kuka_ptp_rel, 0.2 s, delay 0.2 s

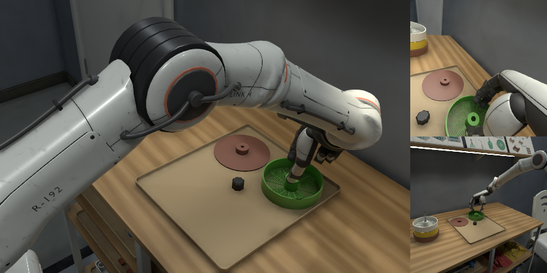R joints -9 55 68 36 51 -79, 759 261 815, -18 17 -97, 69 72 0, 53, tips 21 29 177, 34 103 178, 9 104 178, -14 57 94, -30 56 84. Torso joints 501. Camera 225 -346 1499, 35 71 -61, 91 -42 3

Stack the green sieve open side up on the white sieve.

PTP_REL {A1 -0.04, A2 2.30, A3 -0.91, A4 1.47, A5 -1.07, A6 -1.24}
GRIP(41.5)
SET_thumb({thumb_x 0.0, thumb_y 1.4, thumb_z 0.0})
SET_index({index_x 0.0, index_y -2.3, index_z 0.0})
SET_middle({middle_x 0.0, middle_y -2.8, middle_z 0.0})
